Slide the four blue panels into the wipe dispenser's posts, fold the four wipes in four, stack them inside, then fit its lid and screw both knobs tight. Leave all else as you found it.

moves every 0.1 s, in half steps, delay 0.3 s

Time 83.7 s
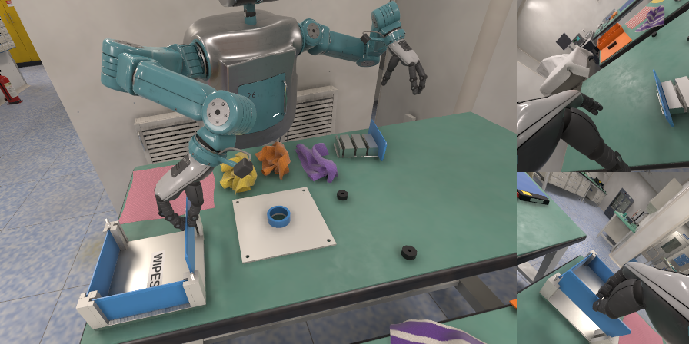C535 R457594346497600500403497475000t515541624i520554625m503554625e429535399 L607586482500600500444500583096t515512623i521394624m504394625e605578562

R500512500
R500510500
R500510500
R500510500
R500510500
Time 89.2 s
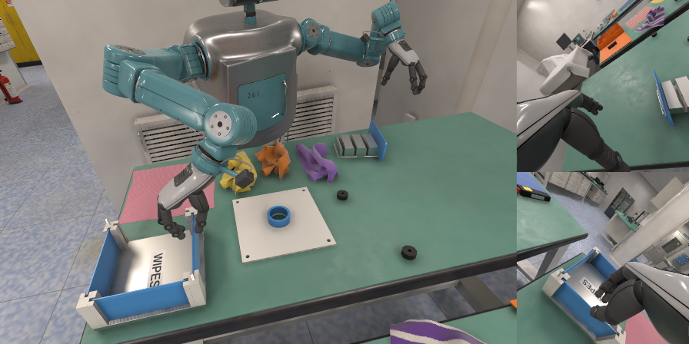C535 R457598346497600500403497475017t515531625i521563625m504563625e429537399 L607586482500600500444500583096t515512623i521394624m504394625e605578562

R504490505
R507480512500498500500
R513472520500492500500
R519468526500486500500
R526470533500478500500
R532476540501472498500
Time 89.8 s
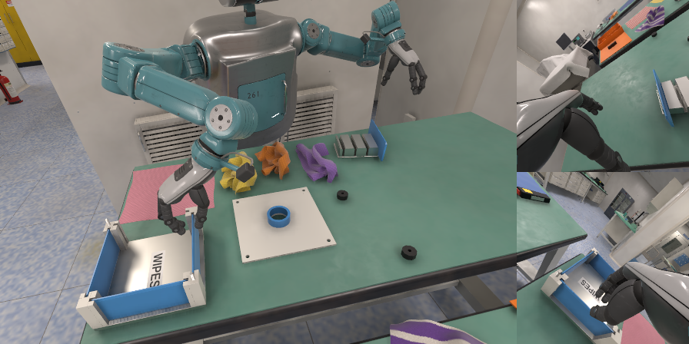C535 R458595348497600500403497474017t515531625i521563625m504563625e428536399 L607586482500600500444500583096t515512623i521394624m504394625e605578562

R535482542503466499500
R537488543503464499500
R538490541500462500500
R538492541501462498500
R538492541503462499500
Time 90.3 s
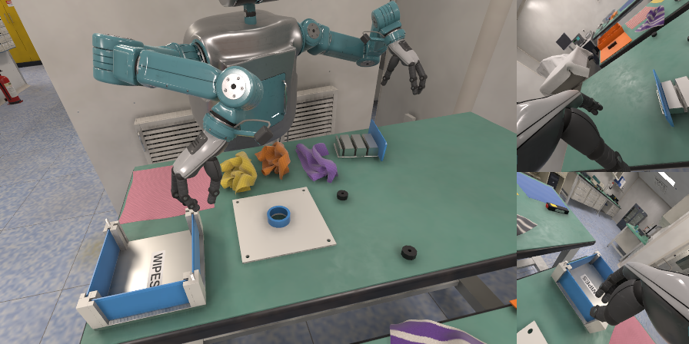C535 R465589357497600499411497454017t515531625i521563625m504563625e425531401 L607586482500600500444500583096t515512623i521394624m504394625e605578562

R537492543503464499500e501484506
R538490541501462498500
R538490541501462498500
R538490541501462498500
R537492543501462498500
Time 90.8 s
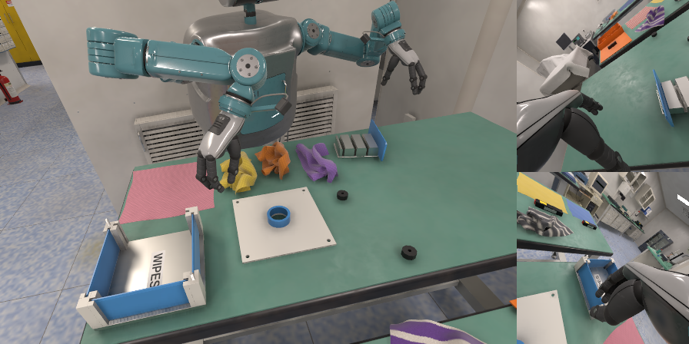C535 R475586368498600499432498427017t515531625i521563625m504563625e423528402 L607586482500600500444500583096t515512623i521394624m504394625e605578562

R537492543501462498500
R537490543502462501500
R538490541502462501500
R538492541501464498500
R538492541501464498500
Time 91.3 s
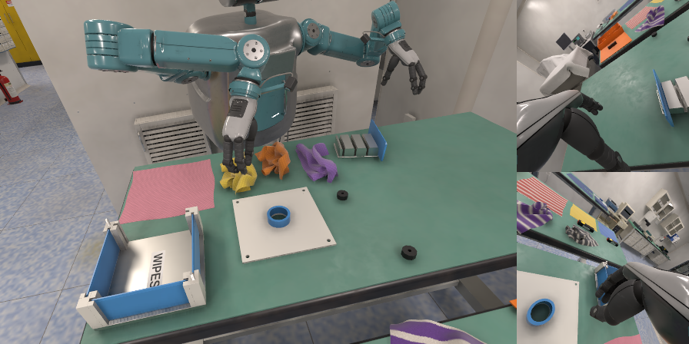C535 R485584379499600499462499408017t515531625i521563625m504563625e423526403 L607586482500600500444500583096t515512623i521394624m504394625e605578562

R539492542501462498500e509488504
R544494543501462498500
R549496546503462499500
R558502547503462499500
R565504547500462500500
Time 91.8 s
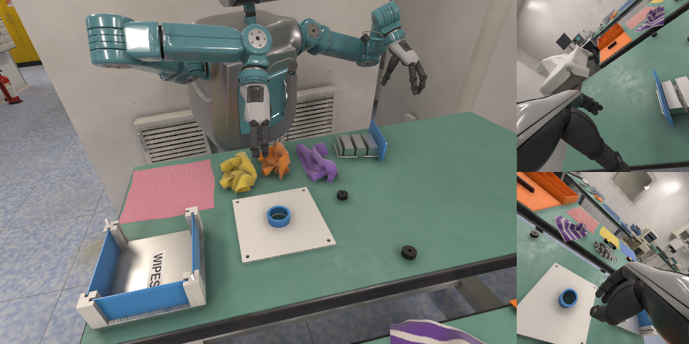C535 R495581390500600499496499400017t515531625i521563625m504563625e425523404 L607586482500600500444500583096t515512623i521394624m504394625e605578562

R571506548500462500500
R574508551501462498500e556492503
R577510550501462498500
R576510549500462500500
R574510551500462500500
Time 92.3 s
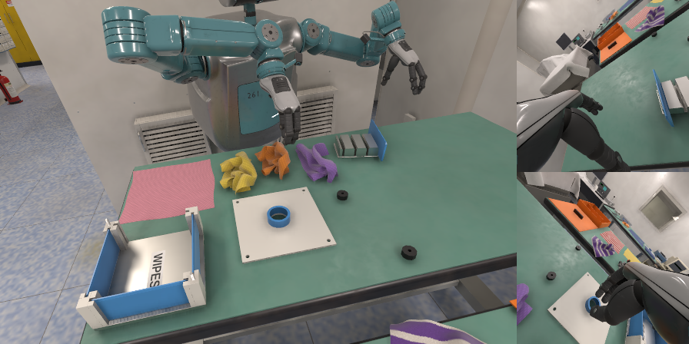C535 R511582403499600500530500405017t515531625i521563625m504563625e435522403 L607586482500600500444500583096t515512623i521394624m504394625e605578562

R574508551501462498500
R576508552501462498500
R576510549501462498500
R576510549501462498500
R574508551501462498500e557506518
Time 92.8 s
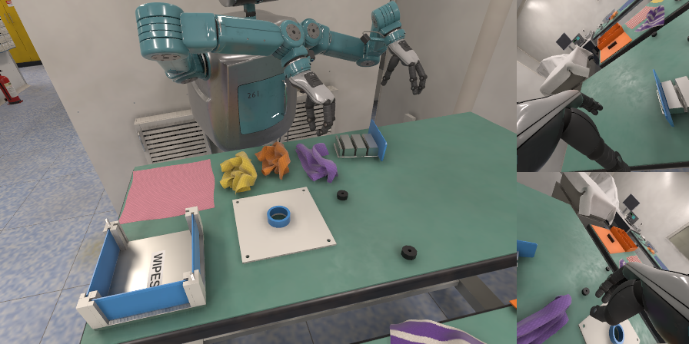C535 R531584416499600500561500421017t515531625i521563625m504563625e451522405 L607586482500600500444500583096t515512623i521394624m504394625e605578562

R576510552500462500500e559510519
R576510552498462499500e559520519
R576510549501462498500e556524520
R576508549501462498500e556522524
R574508551501462498500
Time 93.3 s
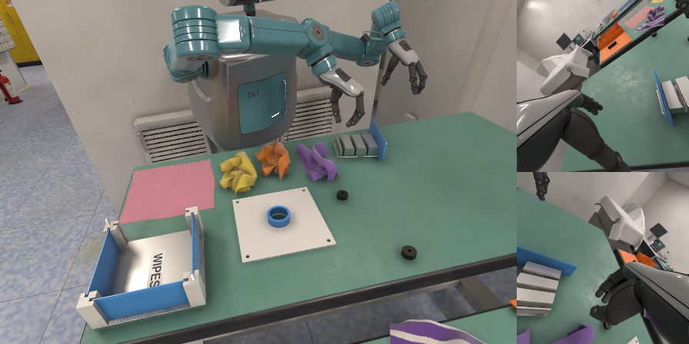C535 R552586430499600500585501447017t515531625i521563625m504563625e467525409 L607586482500600500444500583096t515512623i521394624m504394625e605578562

R573510549499464497500
R567516543499468497500
R556524539500472500500e549554524
R541534529500480500500e533562515
R529542518501488498500e522558510
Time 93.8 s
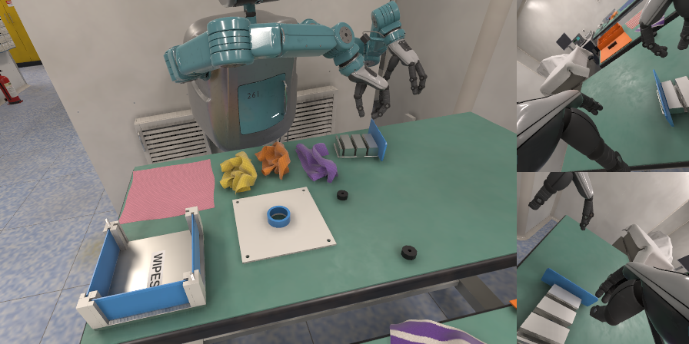C535 R572589443500600500598500479017t515531625i521563625m504563625e482532416 L607586482500600500444500583096t515512623i521394624m504394625e605578561

R518542512e515546507
R509540508e509542504
R504530505e506536502
R503518502e506526502
R502510501e500514500
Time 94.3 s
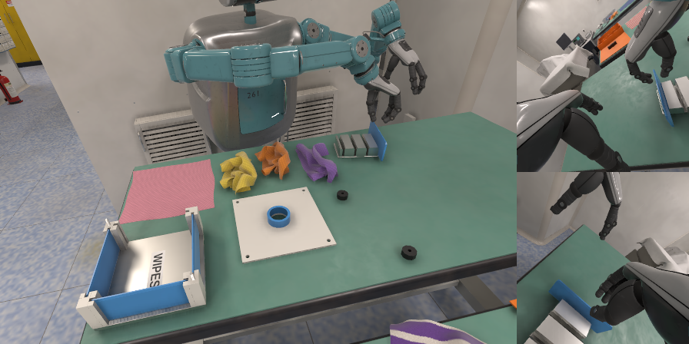C535 R582598450500600500600500495017t515531625i521563625m504563625e491545420 L607586482500600500444500583096t515512623i521394624m504394625e605578562

Re500506500
hold
hold
hold
R500502500
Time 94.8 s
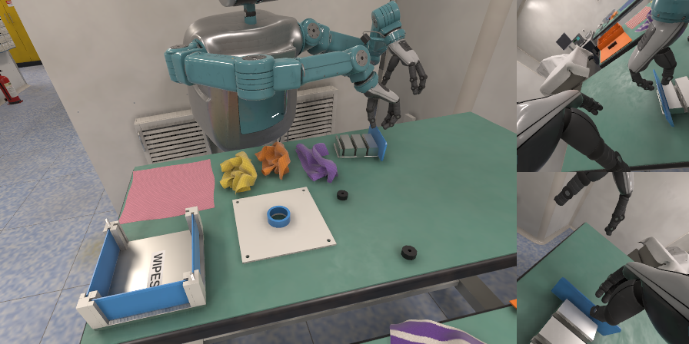C535 R583603451500600500600500495017t515531625i521563625m504563625e492551420 L607586482500600500444500583096t515512623i521394624m504394625e605578562

R500504500
R500506500
R500508500
R500510500
R500512500
R500510500
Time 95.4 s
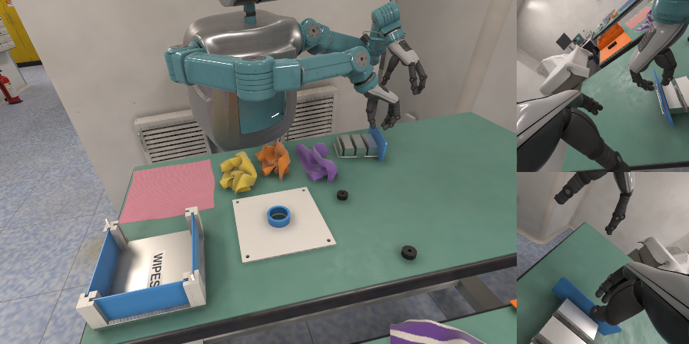C535 R583603451500600500600500495017t515531625i521563625m504563625e492551420 L607586482500600500444500583096t515512623i521394624m504394625e605578562

R500510500
R500510500
R500510500
R500510500
R500510500
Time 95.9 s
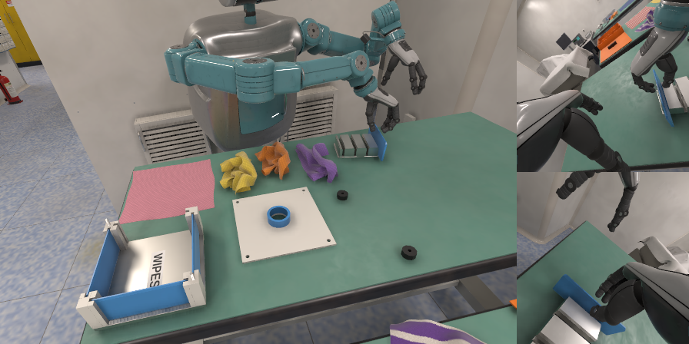C535 R583606451500600500600500495017t515531625i521563625m504563625e492553420 L607586482500600500444500583096t515512623i521394624m504394625e605578562

R500508500
R500506500
hold
hold
hold
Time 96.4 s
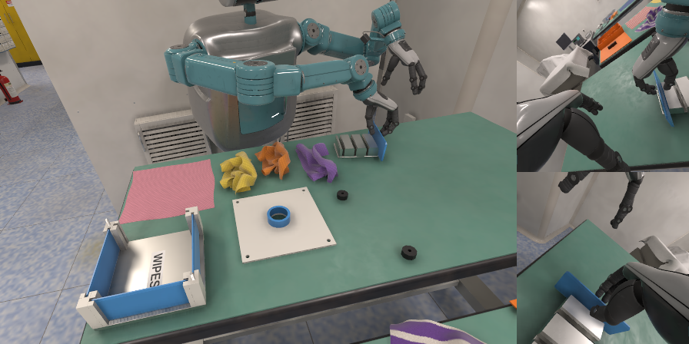C535 R583609451500600500600500495017t515531625i521563625m504563625e492554420 L607586482500600500444500583096t515512623i521394624m504394625e605578562

Rt500507500i500495500m501495500
hold
Rt500507500i500494500m500495500
Rt500506500i500494500m500495500
Rt500506500i500494500m500495500
Rt500502500m500495500
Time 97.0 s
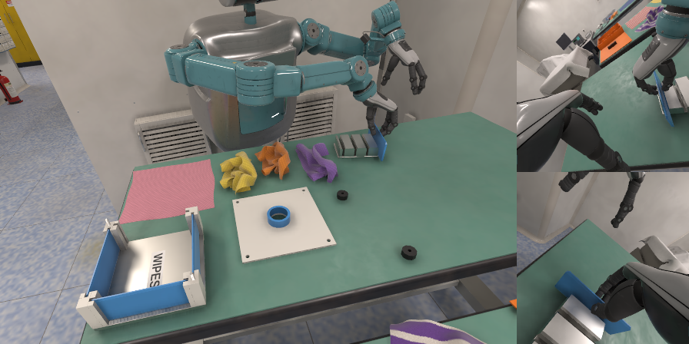C535 R583609451500600500600500495007t515536625i521559626m504558625e492554420 L607586482500600500444500583096t515512623i521394624m504394625e605578562

R500500500499500502500t501509497i500495498m500498499
R500502500t503522490i499488494m500495496
Rt504534483i498481490m501492494
Rt504535482i498478489m501489494
Rt504533483
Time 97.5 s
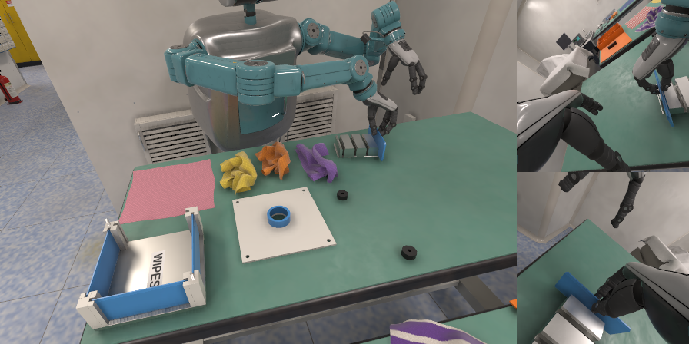C535 R583609451500600500600500495001t515539625i521554626m504555626e492554421 L607586482500600500444500583096t515512623i521394624m504394625e605578562

Rt504532483
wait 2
R500494500
R500486500
R500476500
R500466500
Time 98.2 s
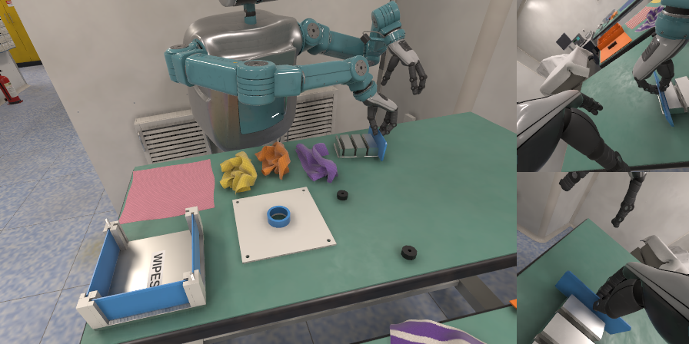C535 R583609451500600500600500495000t515541624i520555625m505555625e493554421 L607586482500600500444500583096t515512623i521394624m504394625e605578562

R500456500
R498448499
R498440499
R495438497500502500500
R482442488500504500500
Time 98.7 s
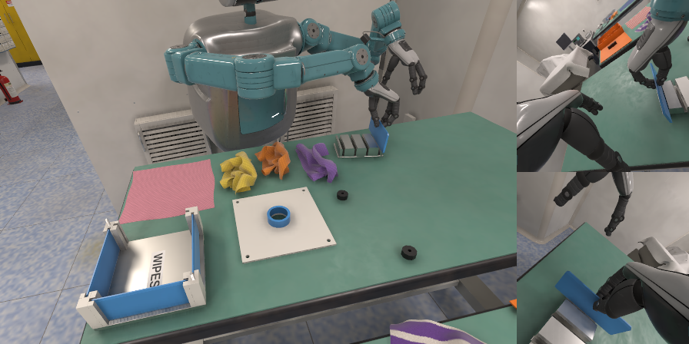C535 R583601451500600500600500495000t515541624i520555625m505555625e492550421 L607586482500600500444500583096t515512623i521394624m504394625e605578562

R466452476500508500500
R446464462500512500500
R429476452500516500500
R417486444500520500500
R410490440502522501500
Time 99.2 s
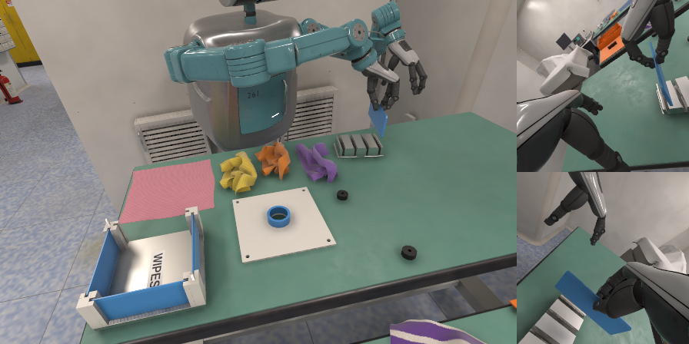C535 R577586447500600500600500490000t515541624i520555625m505555625e489542418 L607586482500600500444500583096t515512623i521394624m504394625e605578562

R409492439502522501500
R409492439502520501500
R409492439499520502500
R409492439499522502500
R409492439501522503500
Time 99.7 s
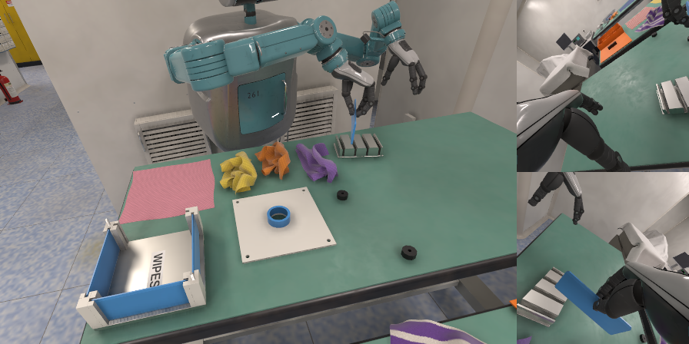C535 R555583432501600500596499472000t515541624i520555625m505555625e469539405 L607586482500600500444500583096t515512623i521394624m504394625e605578562

R409492439502522501500
R409492439502522501500
R409492439501520503500
R409494439499520502500
R410492440500522500500
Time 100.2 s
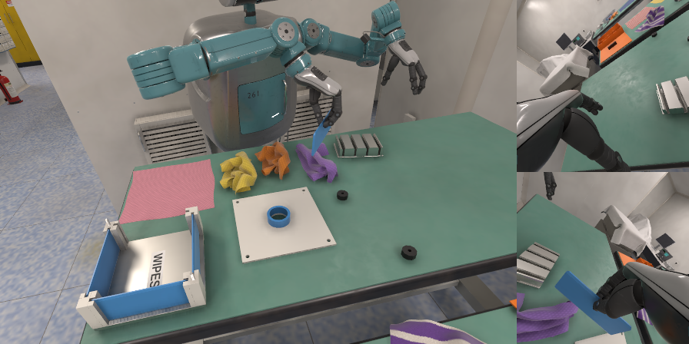C535 R531581416501600500589499454000t515541624i520555625m505555625e444538398 L607586482500600500444500583096t515512623i521394624m504394625e605578562

R410492440500522500500
R409492441499522502500e408504524
R407496445499524502500
R405496448499526502500
R403498451498526499500
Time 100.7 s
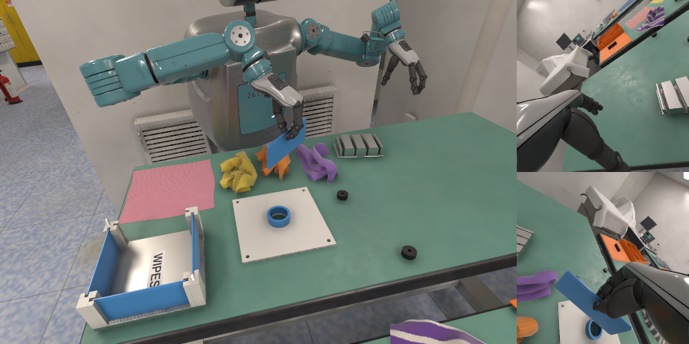C535 R507579400501600500578499438000t515541624i520555625m505555625e418541400 L607586482500600500444500583096t515512623i521394624m504394625e605578562

R401498455498528499500
R401500455497528501500
R401500455497528501500
R400502456497528501500
R400502456497530501500
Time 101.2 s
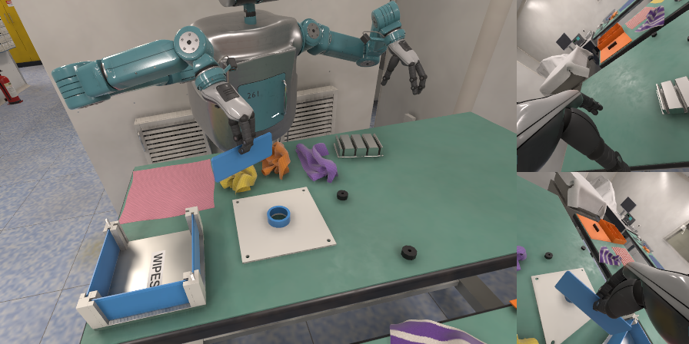C535 R481578387502600498561498421000t515541624i520555625m505555625e395545410 L607586482500600500444500583096t515512623i521394624m504394625e605578562

R400500456496530500500
R401500455497528498500
R402500456497528498500
R406502458497528501500
R420508465497524501500e477514532
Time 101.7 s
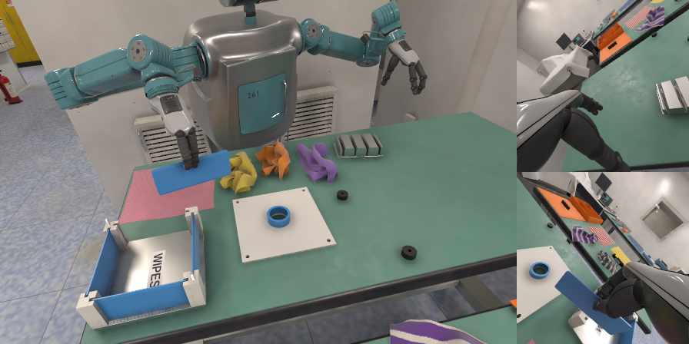C535 R454578375501600495538495408000t515541624i520555625m505555625e379550424 L607586482500600500444500583096t515512623i521394624m504394625e605578562

R437516471498518499500e482514524
R460524481498512499500e488512518
R476528489
R491532496499504502500
R498530499
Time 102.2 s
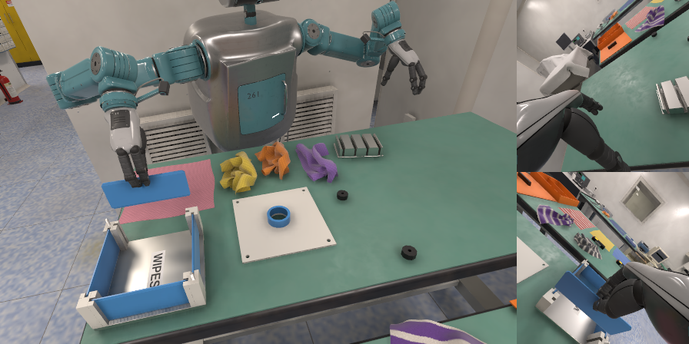C535 R433581365502600493518493402000t515541624i520555625m505555625e372554435 L607586482500600500444500583096t515512623i521394624m504394625e605578562

R500522500
R499514502
R500506500
hold
hold
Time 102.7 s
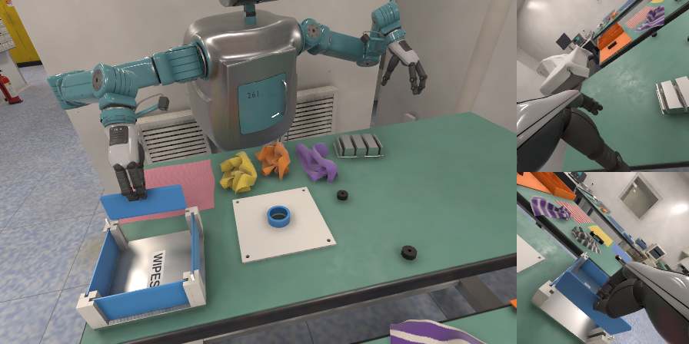C535 R431588364501600493516493402000t515541624i520555625m505555625e370555437 L607586482500600500444500583096t515512623i521394624m504394625e605578562

Rt505531484i499477489m500488494
hold
R500502500500498500500
R500504500503498499500
R500506500503498499500
R500506500503496499500
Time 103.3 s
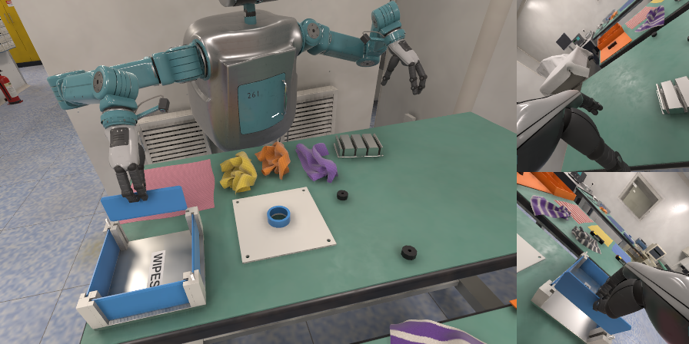C535 R431588364501600493516493402000t515541624i521555626m504555625e370555437 L607586482500600500444500583096t515512623i521394624m504394625e605578562

R497506501504496500500
R497506501
hold
hold
hold
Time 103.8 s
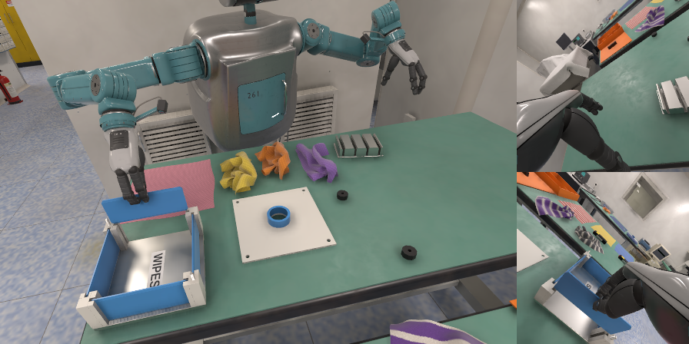C535 R431590364501600495519495402000t515541624i521554626m504555625e370555437 L607586482500600500444500583096t515512623i521394624m504394625e605578562

hold
R503500499497504501500
R504504500
R503508502
R500510500
R500512500
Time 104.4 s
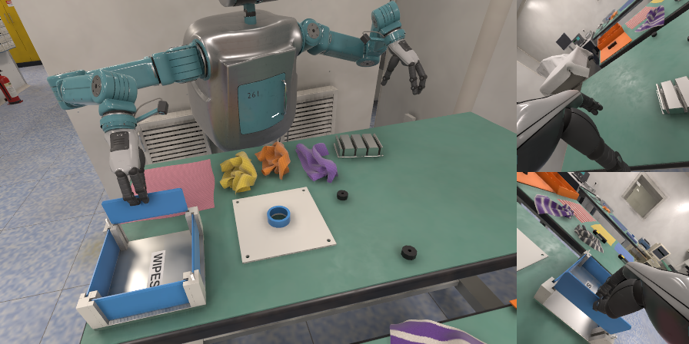C535 R431590364501600495517495402000t515541624i521554626m504555625e370555437 L607586482500600500444500583096t515512623i521394624m504394625e605578562

R500512500
R500510500
R500510500
R500510500
R500510500
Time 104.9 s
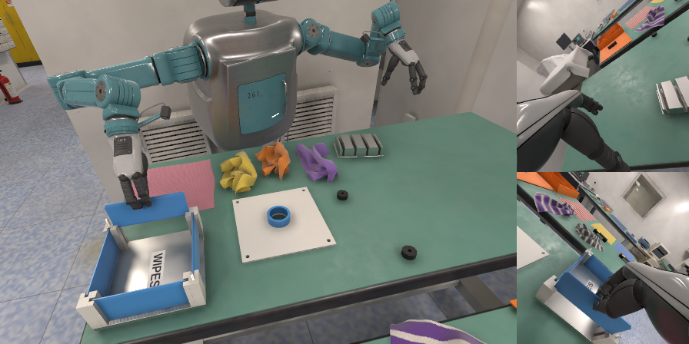C535 R431593364501600495517495402000t515541624i521554626m504555625e370555438 L607586482500600500444500583096t515512623i521394624m504394625e605578562

R500510500
R500510500
R500510500
R500510500
R500512500
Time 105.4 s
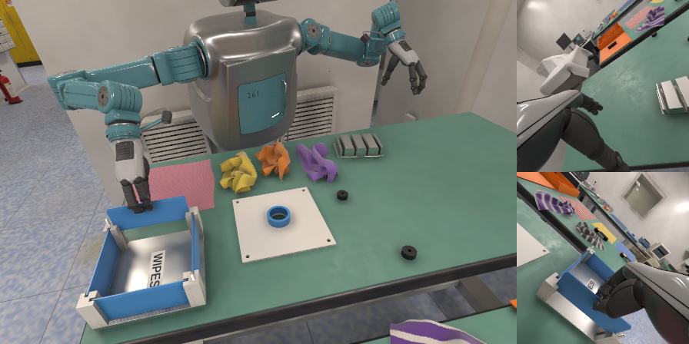C535 R431596364501600495517495402000t515541624i521554626m504555625e370555438 L607586482500600500444500583096t515512623i521394624m504394625e605578562

R500512500
R500510500
R500510500
R500510500
R500510500
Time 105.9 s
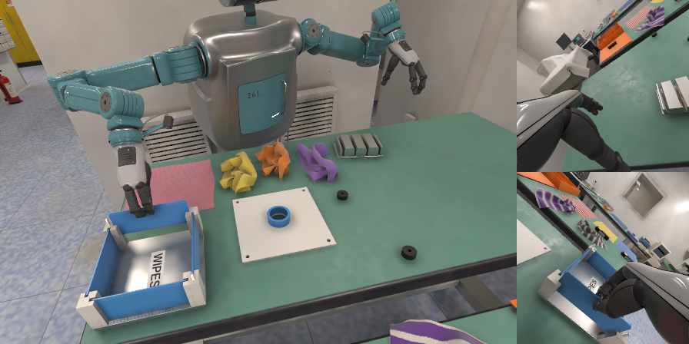C535 R431599364501600495517495402000t515541624i521554626m504555625e370555438 L607586482500600500444500583096t515512623i521394624m504394625e605578562

R500510500
R500510500
R500510500
R500510500
R500512500
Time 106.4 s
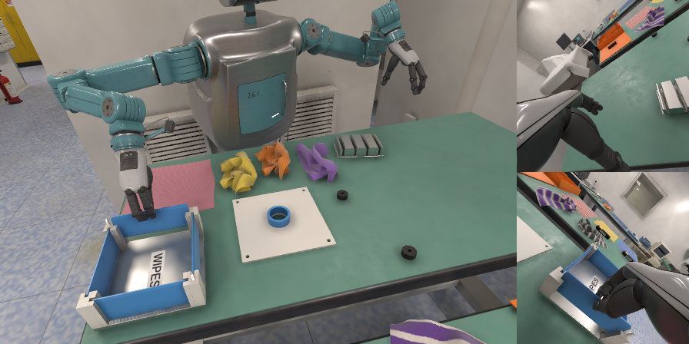C535 R431602365501600495517495402000t515541624i521554626m504555625e370555438 L607586482500600500444500583096t515512623i521394624m504394625e605578562

R500512500
R500510500
R501510498
R501510498
R500510500
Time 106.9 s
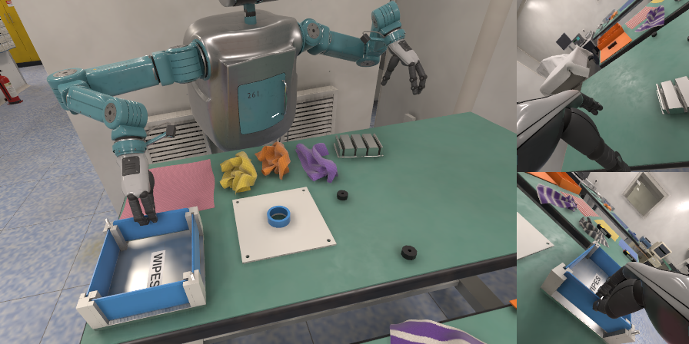C535 R431605365501600495517494402000t515541624i521554626m504555625e370555438 L607586482500600500444500583096t515512623i521394624m504394625e605578562

R500510500
R500512500
R500510500
R500510500
hold
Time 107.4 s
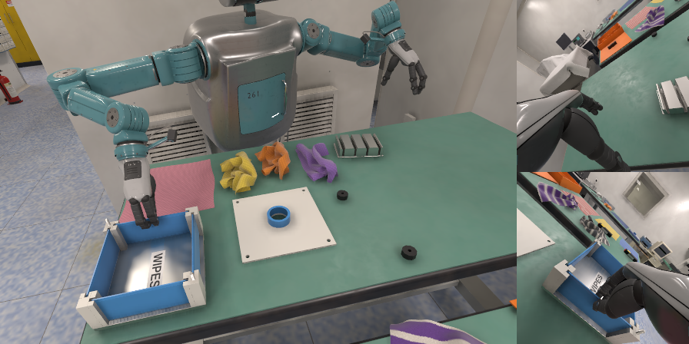C535 R431607365501600494517494402000t515541624i521554626m504555625e370555438 L607586482500600500444500583096t515512623i521394624m504394625e605578562

R500500500500500500500
hold
hold
hold
R501502498
hold
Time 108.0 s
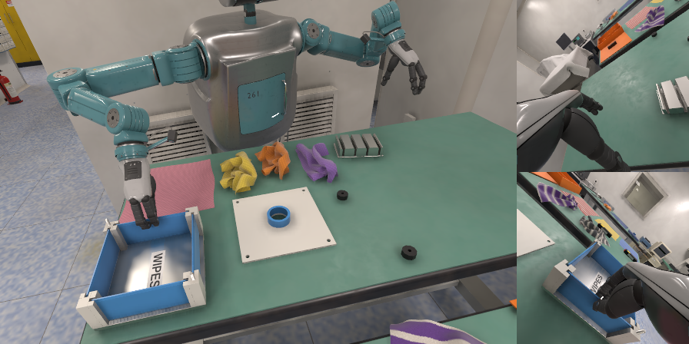C535 R431607365501600494517494402000t515541624i521554626m504555625e370555438 L607586482500600500444500583096t515512623i521394624m504394625e605578562

Rt503523490i499484493m500492496
Rt501507498i500495498m500498499
Rt500499500i499501500m500501500
R502502501i498502500m500502500
Rt500499499i499502500m500502500
Rt500499500i499502500m500503500
Rt500493500i499506500m500506500
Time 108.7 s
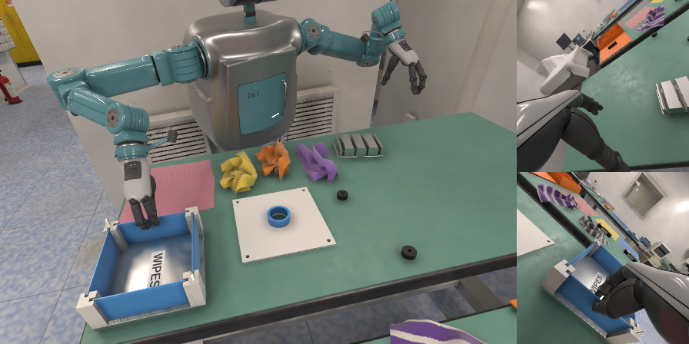C535 R431607364501600494517494402002t515538625i522555626m504556625e370555438 L607586482500600500444500583096t515512623i521394624m504394625e605578562

Rt500487499i500511499m500511500
Rt500486499i500512499m500512500
Rt500491500i500509500m500507500
hold
hold
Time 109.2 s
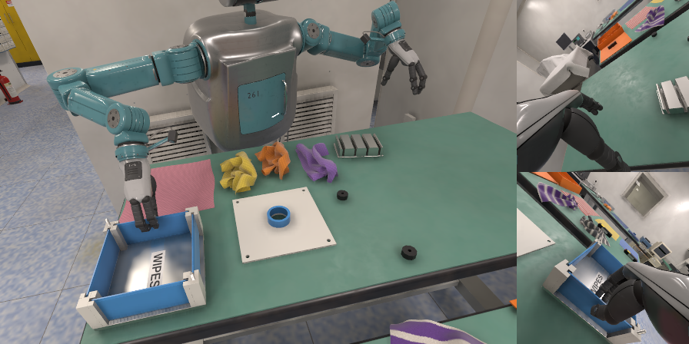C535 R431608365501600494517494402019t515530624i521564625m504565625e370555438 L607586482500600500444500583096t515512623i521394624m504394625e605578562

hold
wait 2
R500496500
R500490500
R500478500
R500470500
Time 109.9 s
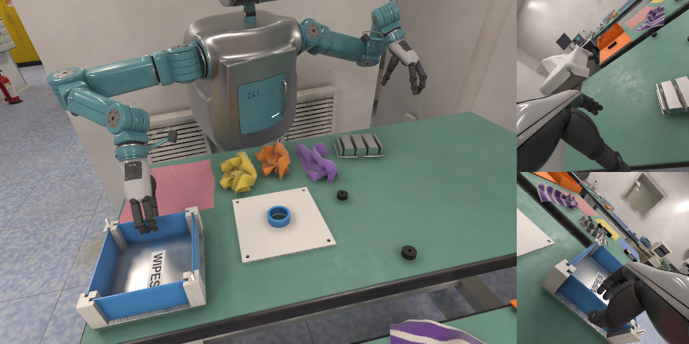C535 R431608365501600494517494402031t514523624i521570625m504570625e370555438 L607586482500600500444500583096t515512623i521394624m504394625e605578562

R500478500
hold
hold
hold
R500496500e500492500 L500494500
